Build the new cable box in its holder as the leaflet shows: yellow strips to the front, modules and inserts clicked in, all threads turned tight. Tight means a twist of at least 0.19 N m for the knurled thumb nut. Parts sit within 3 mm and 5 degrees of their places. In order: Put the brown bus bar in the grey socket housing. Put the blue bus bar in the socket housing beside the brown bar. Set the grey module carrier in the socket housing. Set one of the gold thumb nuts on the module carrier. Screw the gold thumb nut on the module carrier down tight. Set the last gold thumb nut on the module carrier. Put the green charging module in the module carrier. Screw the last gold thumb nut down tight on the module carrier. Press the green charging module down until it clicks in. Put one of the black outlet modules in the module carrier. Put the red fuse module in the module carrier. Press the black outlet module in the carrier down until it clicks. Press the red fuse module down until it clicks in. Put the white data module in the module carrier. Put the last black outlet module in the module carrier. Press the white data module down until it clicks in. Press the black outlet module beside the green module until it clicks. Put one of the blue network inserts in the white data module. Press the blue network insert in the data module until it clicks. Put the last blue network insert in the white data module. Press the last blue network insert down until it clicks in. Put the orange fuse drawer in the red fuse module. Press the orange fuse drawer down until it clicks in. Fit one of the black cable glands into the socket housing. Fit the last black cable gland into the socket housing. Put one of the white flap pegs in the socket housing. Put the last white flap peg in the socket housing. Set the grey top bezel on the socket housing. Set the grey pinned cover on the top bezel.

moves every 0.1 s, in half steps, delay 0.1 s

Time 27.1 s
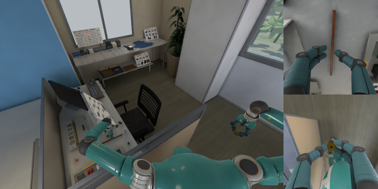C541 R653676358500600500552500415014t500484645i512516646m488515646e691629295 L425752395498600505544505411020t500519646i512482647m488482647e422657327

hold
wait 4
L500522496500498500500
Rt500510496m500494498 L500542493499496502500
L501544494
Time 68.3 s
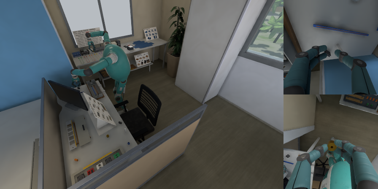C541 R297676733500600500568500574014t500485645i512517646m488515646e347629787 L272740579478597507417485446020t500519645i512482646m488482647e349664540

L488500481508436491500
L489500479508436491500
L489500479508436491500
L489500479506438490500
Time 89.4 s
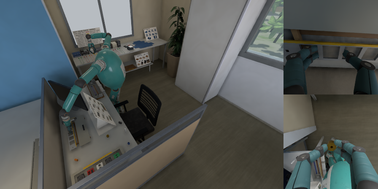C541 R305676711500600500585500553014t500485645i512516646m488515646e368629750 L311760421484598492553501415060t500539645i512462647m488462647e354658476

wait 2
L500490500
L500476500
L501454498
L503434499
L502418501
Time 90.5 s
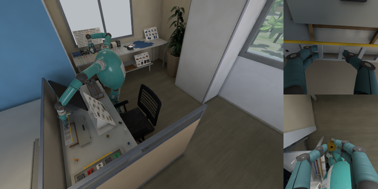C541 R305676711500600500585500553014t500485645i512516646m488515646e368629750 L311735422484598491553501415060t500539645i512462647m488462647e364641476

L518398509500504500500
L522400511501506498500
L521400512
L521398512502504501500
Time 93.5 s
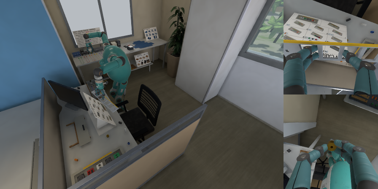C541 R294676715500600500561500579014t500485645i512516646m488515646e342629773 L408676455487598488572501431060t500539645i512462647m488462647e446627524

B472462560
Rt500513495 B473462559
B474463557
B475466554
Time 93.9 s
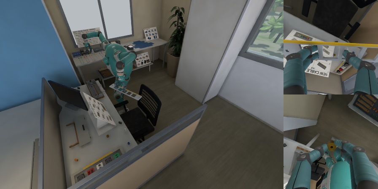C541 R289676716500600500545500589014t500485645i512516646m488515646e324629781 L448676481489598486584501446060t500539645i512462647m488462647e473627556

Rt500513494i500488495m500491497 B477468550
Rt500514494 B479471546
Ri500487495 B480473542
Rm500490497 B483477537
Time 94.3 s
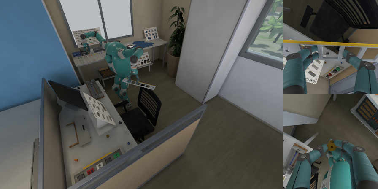C541 R283676716500600500531500595013t500485645i512516646m488515646e308629785 L477676507492598484591501459060t500539645i512462647m488462647e491627587

B485481531
B488485524
B492489517
B495494511
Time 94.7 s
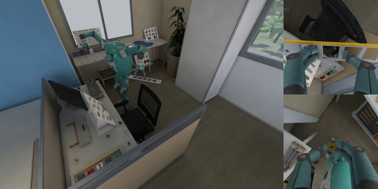C541 R280676715500600500523500597013t500485645i512516646m488515646e298629787 L491676525493598484594501467060t500539645i512462647m488462647e499627607

hold
hold
hold
hold
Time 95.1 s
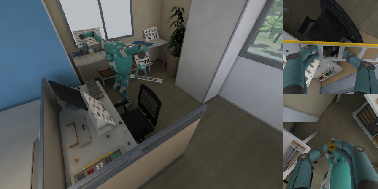C541 R280676715500600500522500598013t500485645i512516646m488515646e296629787 L494676527493598484595501468060t500539645i512462647m488462647e501627611

hold
hold
hold
L497502501
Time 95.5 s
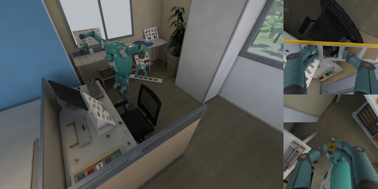C541 R280676715500600500522500598013t500485645i512516646m488515646e296629787 L493676527493598484595501468060t500539645i512462647m488462647e501627611

L476508509500502500500
L452516518500506500500
L429524525498508499500
L414530531500510500500
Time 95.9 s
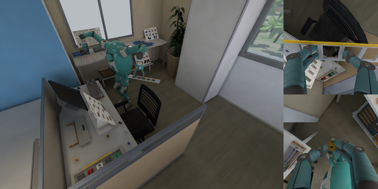C541 R280676715500600500522500598013t500485645i512516646m488515646e296629787 L486679530493598484594501466060t500539645i512462647m488462647e502626613

L406532533500512500500
L408532534500510500500
L408532534500510500500e500506496
L408532534499512502500
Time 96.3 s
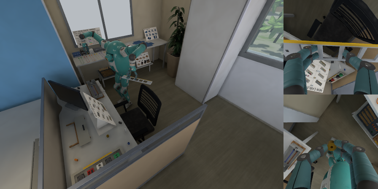C541 R280676715500600500522500598013t500485645i512516646m488515646e296629787 L466686538492598484591500459060t500539645i512462647m488462647e502625615

L406532533499512502500
L407534535502510501500
L407534535502510501500
L406532533500512500500
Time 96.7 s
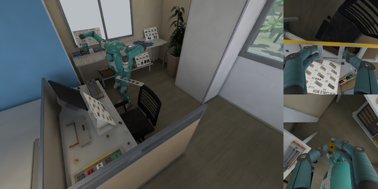C541 R280676715500600500522500598013t500485645i512516646m488515646e296629787 L445694546491598485587501451060t500539645i512462647m488462647e500626611

L405532534500512500500
L406532533500510500500
L406534533500510500500
L405534534499510502500
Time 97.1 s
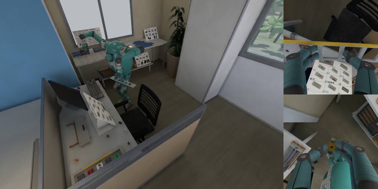C541 R280676715500600500522500598013t500485645i512516646m488515646e296629787 L424701554490598486583500444060t500539645i512462647m488462647e494629601

L405534534499510502500
L407532535500512500500
L407534535500512500500e438528444
L405532534500510500500e427524447
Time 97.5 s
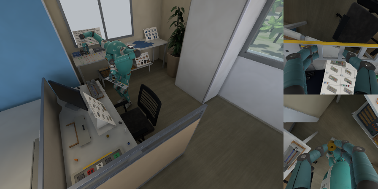C541 R280676715500600500522500598013t500485645i512516646m488515646e296629787 L404709562489598486578500437060t500539645i512462647m488462647e483636589

L405532534500510500500e420530450
L407534535500510500500
L407534535499512502500
Ri500488495m500490495 L407534535499512502500
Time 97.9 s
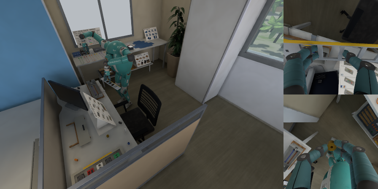C541 R280676715500600500522500598013t500485645i512516646m488515646e296629787 L383716570488598487573500431060t500539645i512462647m488462647e466642578

L408532534500510500500
L408532534500510500500
L407534535500510500500e404530489
L407532535500510500500e403526496
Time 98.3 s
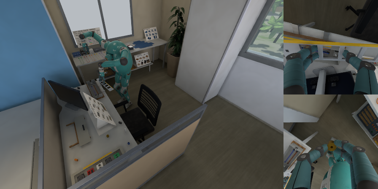C541 R280676715500600500522500598013t500485645i512516646m488515645e296629787 L362724578487598488567500426060t500539645i512462647m488462647e445651572

L407532535499512502500e405528504
L407534535499512502500
L408530534499510502500
L409534536500510500500
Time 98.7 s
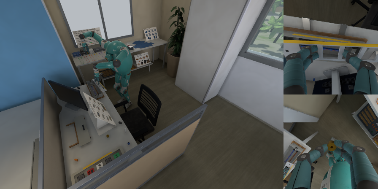C541 R280676715500600500522500598013t500485645i512516646m488515645e296629787 L342731585486598489560500420060t500539645i512462647m488462647e424658573

L407532535498512499500
L413534532497510501500
L440544523499506502500
L470554512
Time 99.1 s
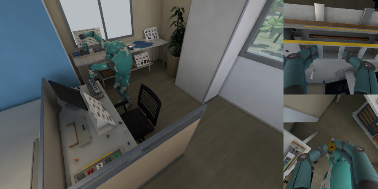C541 R280676715500600500522500598013t500485645i512516646m488515645e296629787 L322739593485598490554499416060t500539645i512462647m488462647e403665580

L491546504500502500500
L497530501
L501512498
L502504501499500502500
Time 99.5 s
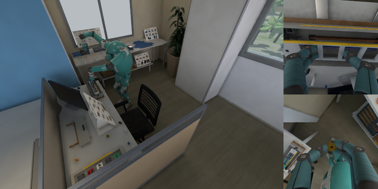C541 R280676715500600500522500598013t500485645i512516646m488515645e296629787 L320748594486598491553500415060t500539645i512462647m488462647e399671584

hold
hold
hold
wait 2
L497504501501500498500
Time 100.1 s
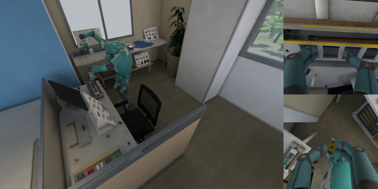C541 R280676715500600500522500598013t500485645i512516646m488515645e296629787 L320748594485598490553500415060t500539645i512462647m488462647e399671583

L496508500
L496508500
L498506499
L500506500
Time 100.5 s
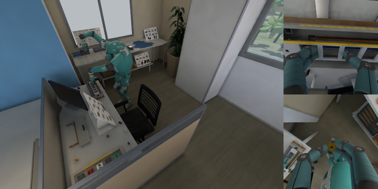C541 R280676715500600500522500598013t500485645i512516646m488515645e296629787 L319750594485599491553500415060t500539645i512462647m488462647e398672584

L500508500
L500508500
L502506501
L502504501
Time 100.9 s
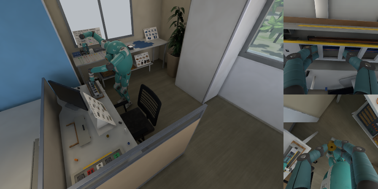C541 R280676715500600500522500598013t500485645i512516646m488515645e296629787 L319751594485598491553500415060t500539645i512462647m488462647e398673585

L500502500502500501500
hold
hold
hold
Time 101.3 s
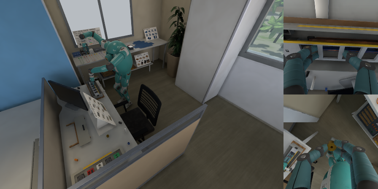C541 R280676715500600500522500598013t500485645i512516646m488515645e296629787 L319752594485598492553501415060t500539645i512462647m488462647e398673584

L500506500
L500514500
L500516500
L500512500
L500508500
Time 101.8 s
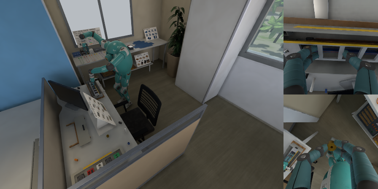C541 R280676715500600500522500598013t500485645i512516646m488515645e296629787 L319754594485598492553501415060t500539645i512462647m488462647e398675585

L500506500
Rm500491497
hold
hold
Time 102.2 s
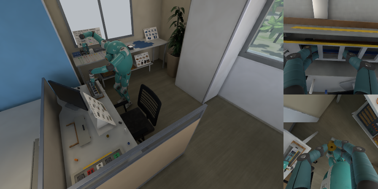C541 R280676715500600500522500598013t500485645i512516646m488515645e296629787 L319755594485598492553501415060t500539645i512462647m488462647e398675585

L500502500t500489499i500509499m500509499
Lt500500501i500501500m500501500
Lt500501500i500498500m500499500
Lt500502500i500497500m500497500
Lt500503499i500496500m500496500
Lt500505500i500495500m500495500
Lt500504500
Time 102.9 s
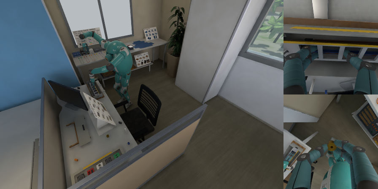C541 R280677715500600500522500598013t500485645i512516646m488515646e296629787 L319756594485598491553501415066t500542645i512459647m488459647e398676585

Lt500502500i500498500
hold
hold
R502516478500504500500 L500474500
R505532452500508500500 L500446500e503462488
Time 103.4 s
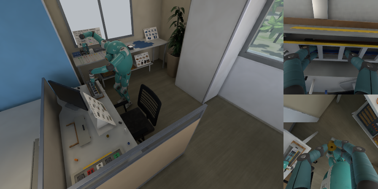C541 R280676715500600500522500598013t500485645i512516646m488515646e296629787 L319756594485598491553501415073t500546645i512456647m488456647e398675585

R507546430500510500500 L503422499500506500500
R507556418499512502500 L514412499499512497500
R509560415499512502500 L532412501499520497500
R510560413500512500500 L553422501498528496500
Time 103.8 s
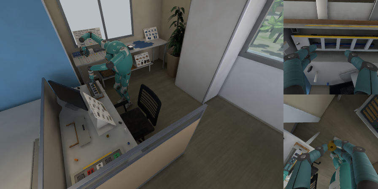C541 R281686701500600500529500596013t500485645i512516646m488515646e286630775 L320740594485598491549500413073t500546645i512456647m488456647e400666582

R509560410498514499500 L560432501498534496500
R508558412497514501500 L560438501498536496500
R509558415499512502500e469522407 L560440501499538495500
R510560413499512502500e476524404 L560440501497538493500
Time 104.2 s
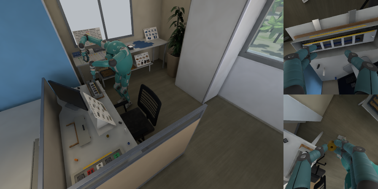C541 R283700681500600501539499592013t500485645i512516646m488515646e275634755 L333724594485599493526497404073t500546645i512456647m488456647e412656576

R508560412499514502500e482530405 L557440501499536495500
R508562412497514501500e488536407 L559442503500536493500
R508560412497512501500 L560440501500538493500
R509558415499512502500 L560440501499536495500
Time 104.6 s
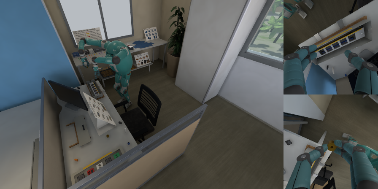C541 R285713661500600501548500588013t500485645i512516646m488515646e271641733 L346711594487599495498495400073t500546645i512456647m488456647e425647573

R510558413499514502500 L560438501499536495500
R508558412499514502500 L560440501498536492500
R507560414499514502500 L557440501498538492500
R507558418497512501500 L557440501501536491500
